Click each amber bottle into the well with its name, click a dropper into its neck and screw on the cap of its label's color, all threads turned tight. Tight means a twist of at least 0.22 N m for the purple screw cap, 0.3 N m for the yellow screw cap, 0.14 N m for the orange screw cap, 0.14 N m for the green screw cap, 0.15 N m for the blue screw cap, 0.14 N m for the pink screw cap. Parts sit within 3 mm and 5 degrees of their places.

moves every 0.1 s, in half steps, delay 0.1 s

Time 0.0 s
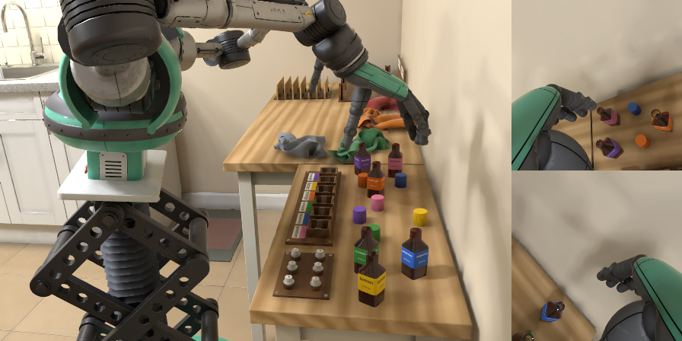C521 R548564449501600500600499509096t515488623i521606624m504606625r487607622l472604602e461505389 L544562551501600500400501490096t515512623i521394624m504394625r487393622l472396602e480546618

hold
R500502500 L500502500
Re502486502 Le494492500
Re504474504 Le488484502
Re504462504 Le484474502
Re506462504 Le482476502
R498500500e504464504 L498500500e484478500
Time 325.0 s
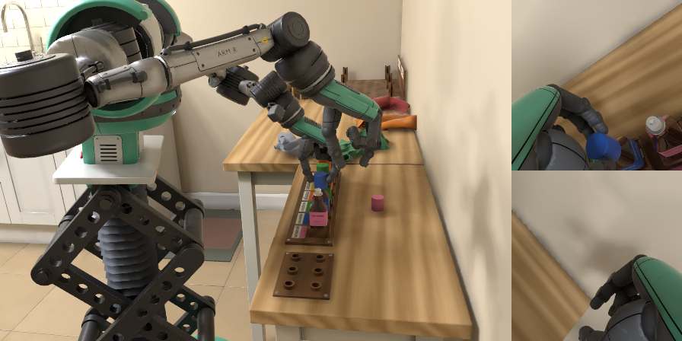C521 R533567435501600500600499509011t515529624i515565626m506544574r490540566l479539560e441527380 L529602507500600501401500514024t515473624i523434625m506435625r490459564l478461558e483565593

L498500500498582500500
L500500500498584500500
L500502500498584502500
L500502500498584502500
L500500500498582500500
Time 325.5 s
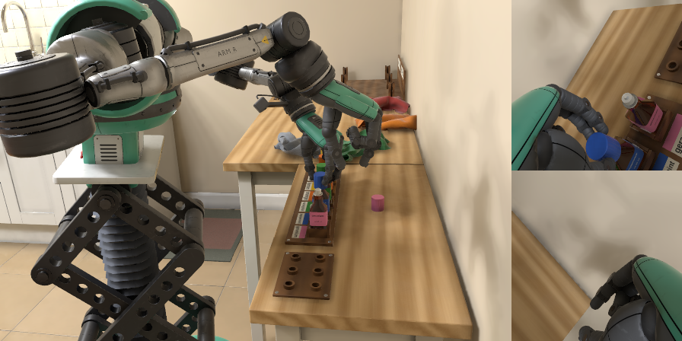C521 R533567435501600500600499509011t515529624i515565626m506544574r490540566l479539560e441527380 L529602507500600501434499575023t515473625i523434625m506435625r490460563l479461557e481557604

L500500500498582500500
L498500500498582500500
L500500498498584502500
L500500500498584502500
L500500500500584500500
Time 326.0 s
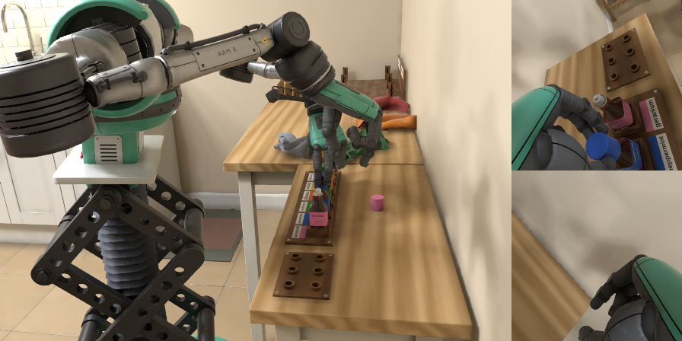C521 R533567435501600500600499509011t515529624i515565626m506544574r490540566l479539560e441527380 L529602507500600501499499600023t515473625i523434626m506435625r490460563l479461557e485554601

L498500500500584500500
L498500500500584500500
L498500500500582500500
L500500500500582500500e532480427
L500500500500578500500
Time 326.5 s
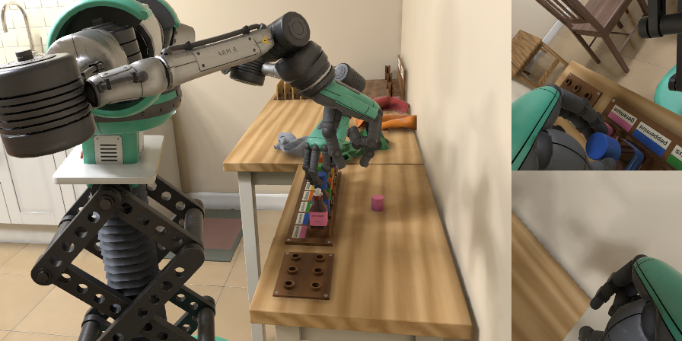C521 R533567435500600500600500509011t515529624i515565626m506544574r490540566l479539560e441527380 L529602507500600500565500576023t515473625i523435626m506435625r490460563l479461557e493553586

L500500500500566500500
L498500500500548500500t499498499m500501500
L498500500502528500500t500499500i500501500m501500500
Lt500501500i500499500m500499500
L500500500t500501500i500498500m500498500
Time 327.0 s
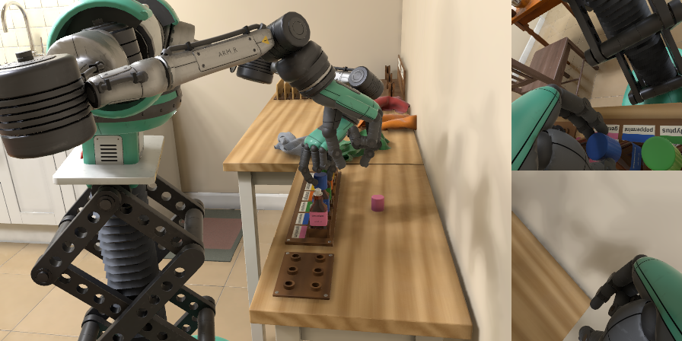C521 R533567435501600500600500509011t515529624i515565626m506544574r490540566l479539560e441527380 L529602507500600500594500535024t516474625i523435625m506435625r490460563l479461557e498549573

L500500500500502500500t500502500i500497500m500497500
Lt500502500i500497500m500497500
Lt500505500i500494500m500494500r500500501
Ll500500501
Lt499503500m500496500r500500502
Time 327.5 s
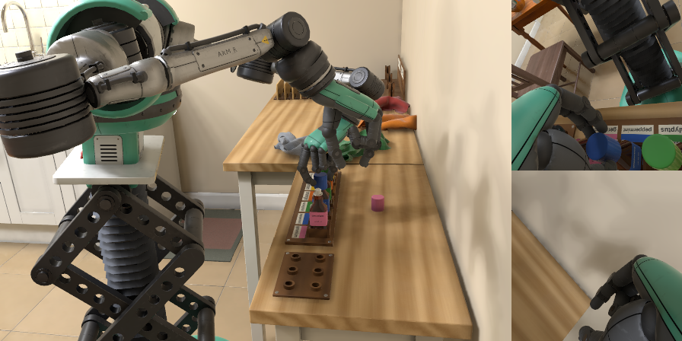C521 R533567435500600500600500509011t515529624i515565626m506544574r490540566l479539560e441527380 L529602507500600500594500534031t516477625i523431626m506431625r490460563l479461557e498549572

Ll500500502
L500498500500488500500
L500498502500470498500t500499500r500500501
L500498502500446498500e487508554
L502498502500424500500
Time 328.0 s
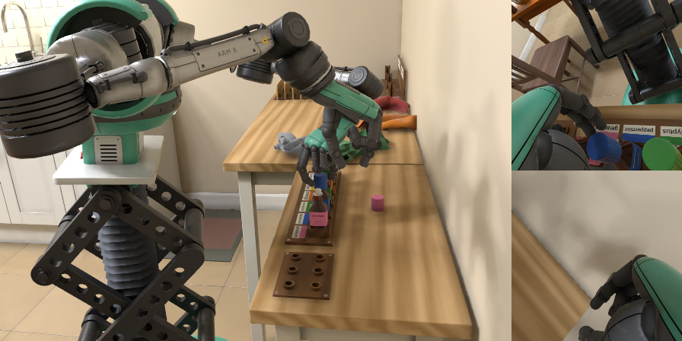C521 R533567435500600500600500509011t515529624i515565626m506544574r490540566l479539560e441527380 L529602507500600500591500542038t515480625i523427626m506427625r490460566l478461559e497550574

L502496502500406500500
L500496502500396500500
L498496502498390500500e456508595
L498498500498388498500
L498500500498390498500
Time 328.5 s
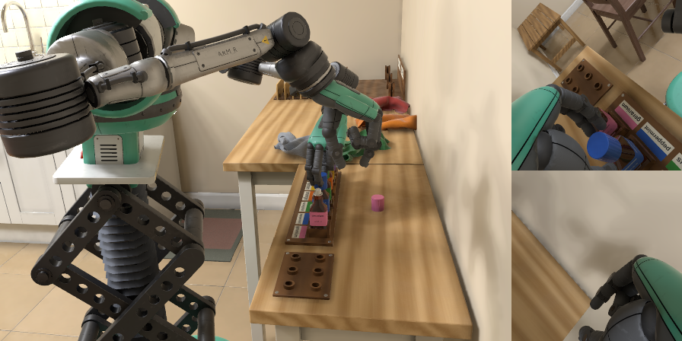C521 R533567435500600500600500509011t515529624i515565626m506544574r490540566l479539560e441527380 L529602507500600501534499594037t515479625i523427626m506427625r490460566l478461560e490553594

L498500500498392500500e463508549
L498500498498394500500e465526529
L498498498500394498500
L500498498502392498500
L502500498502390498500
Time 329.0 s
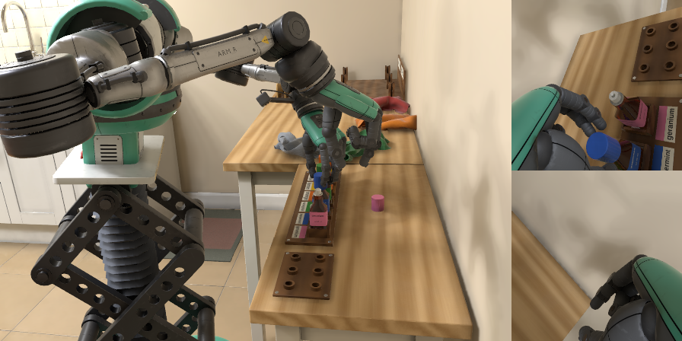C521 R533567435501600500600499509011t515529624i515565626m506544574r490540566l479539560e441527380 L529602507499600500446499584037t515479625i523427626m506427625r490460566l478461560e481556605

L502502498502392498500t500494500i500505500m500505500
L502502498502398498500
L502500500502410498500t500494500i500505500m500505500
L502502500502428498500t500494500i500506500m500505500
L502502500502452498500t500497500i500505500m500505500
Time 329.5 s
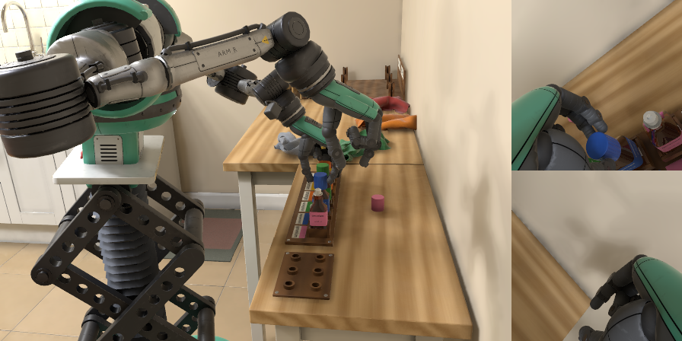C521 R533567435500600500600500509011t515529624i515565626m506544574r490540566l479539560e441527380 L529602507499600499401499511027t515474625i523432626m506432625r490460566l478461560e482567593

Lt500499499i500506500m500505500
Lt501496499i500502500m500501500
Lt502495499i500501499m500500499r500500499l501500499
Lt502494499m500500499r500500498l501500498
L500500500502502500500
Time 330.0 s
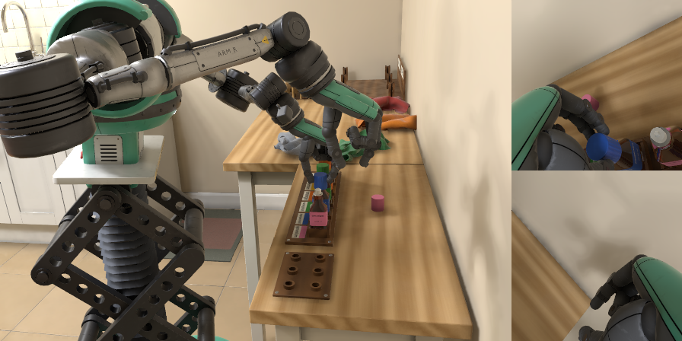C521 R533567435501600500600500509011t515529624i515565626m506544574r490540566l479539560e441527380 L529602507500600500400500490023t514474625i524436626m506435626r490460566l478461559e483569587

L500500500500510500500r500500498
L500500500500526500500
L500500500500544500500e497480540
L500500500500562500500
L500500500500574500500
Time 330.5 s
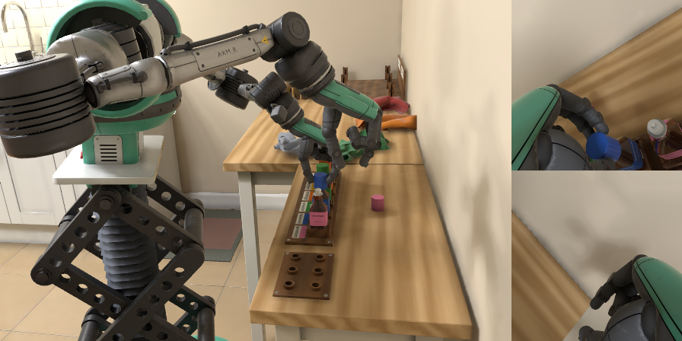C521 R533567435501600500600499509011t515529624i515565626m506544574r490540566l479539560e441527380 L529602507500600500400500507023t515473625i524435625m506434625r490460563l479461558e482567591

L500500500498582500500
L500500500498584502500
L500500500498582502500
L500500500498582500500
L500500500498584500500
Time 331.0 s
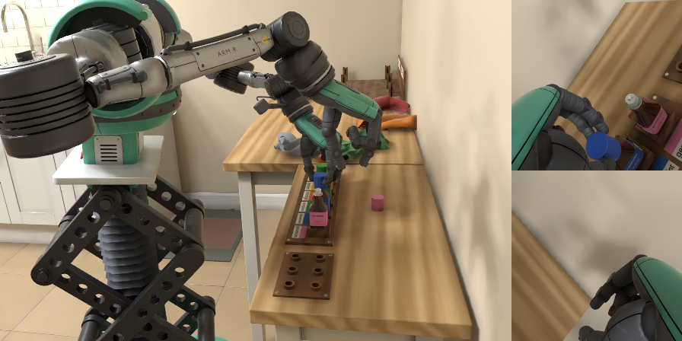C521 R533567435501600500600499509011t515529624i515565626m506544574r490540566l479539560e441527380 L529603507500600501427499568023t515473625i524435625m506434625r490460563l479461558e481560603

L500500500498584500500
L500500498498582502500t499496499l500500499
L500500498498582502500
L498500500498584500500
L498500500500584500500
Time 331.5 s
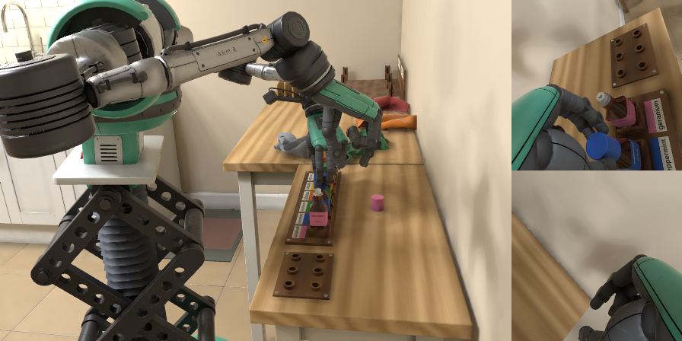C521 R533567435501600500600499509011t515529624i515565626m506544574r490540566l479539560e441527380 L529603507500600501489499599023t515473625i524435625m506435625r490460563l479461557e484555602

L500500500500584500500
L500500498500584500500e537488437
L500500500500584500500
L498500500500582500500
L498500500500580500500
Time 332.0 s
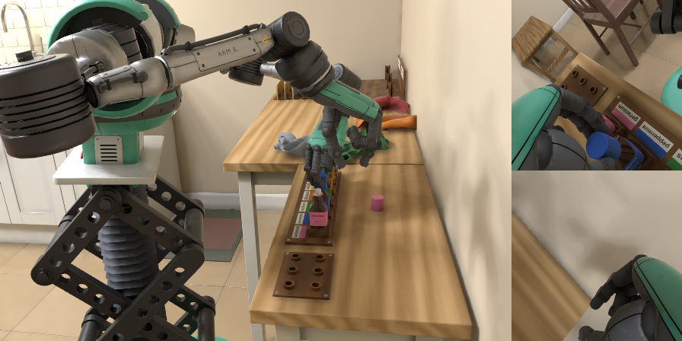C521 R533567435501600500600499509011t515529624i515565626m506544574r490540566l479539560e441527380 L529603507500600500557500582023t515473624i524435625m506434625r490460563l479461557e492553588

L498500500500574500500
L500500500502562500500
L500500500502544500500t500498500i500501500
L498500500502524500500t500499500i500501500m500501500
Lt500501500i500499500m500499500
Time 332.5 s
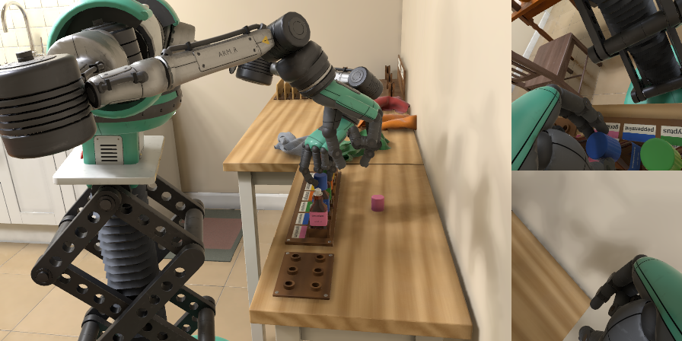C521 R533567435500600500600500509011t515529624i515565626m506544574r490540566l479539560e441527380 L529603507500600499592501538024t515473625i524435625m506434625r490460563l479461557e497550573

Lt500501500i500498500m500498500
L500500500t499502500i500497500m500497500
Lt500503500i500496500m500496500
Lt500505500i500494500m500494500r500500501l500500501
Lr500500502l500500502
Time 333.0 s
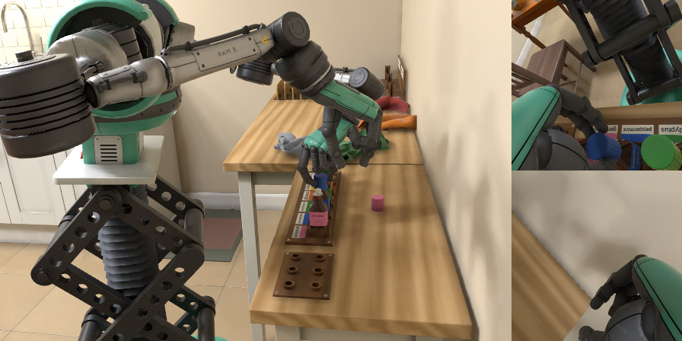C521 R533567435500600500600500509011t515529624i515565626m506544574r490540566l479539560e441527380 L529603507500600500594500535029t515476625i524432625m506432625r490460563l479461557e498550572

Lt500502500
Lr500500502
L500498502500486500500l501500501e498496516
L500498502500470498500
L502496502500448498500
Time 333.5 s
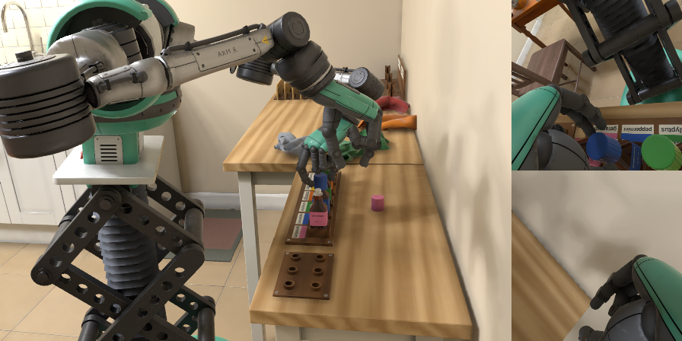C521 R533567435501600500600499509011t515529624i515565626m506544574r490540566l479539560e441527380 L529603507500600500593500537037t515480625i524427625m506427625r490460566l479461559e497550573

L500498502500430500500
L500496502500414500500
L500498502500404500500e464514587
L500498502498400500500
L498498502498398500500
